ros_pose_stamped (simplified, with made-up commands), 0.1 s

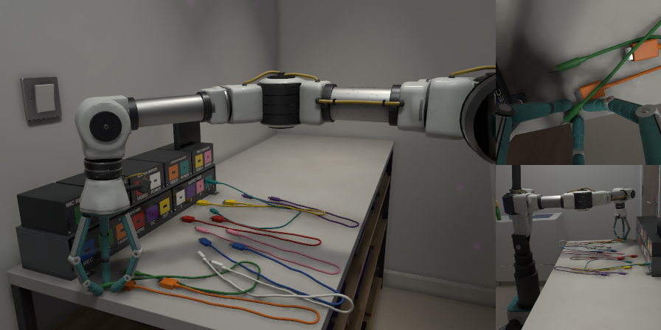R 674 59 11, 6 4 -100, -69 72 -2, 17, tips 0 -17 198, 12 7 198, -12 7 198. Base. Camera 199 549 393, 37 -89 -25, -93 -38 -1
pose: {position: {x: 0.6737, y: 0.0586, z: 0.0108}, orientation: {x: -0.372, y: 0.928, z: 0.005, w: 0.036}}
gripper: {position: 0.0167}
thumb: {thumb_x: 0.0000, thumb_y: -0.0167, thumb_z: 0.1984}
index: {index_x: 0.0115, index_y: 0.0067, index_z: 0.1976}
middle: {middle_x: -0.0123, middle_y: 0.0072, middle_z: 0.1983}
base: {forward: 0.0000, left: 0.0000, turn_left: 0.000}

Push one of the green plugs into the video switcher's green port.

pose: {position: {x: 0.6738, y: 0.0590, z: 0.0129}, orientation: {x: -0.372, y: 0.927, z: 0.005, w: 0.036}}
gripper: {position: 0.0185}
thumb: {thumb_x: 0.0000, thumb_y: -0.0194, thumb_z: 0.1989}
index: {index_x: 0.0113, index_y: 0.0064, index_z: 0.1992}
middle: {middle_x: -0.0114, middle_y: 0.0067, middle_z: 0.1992}
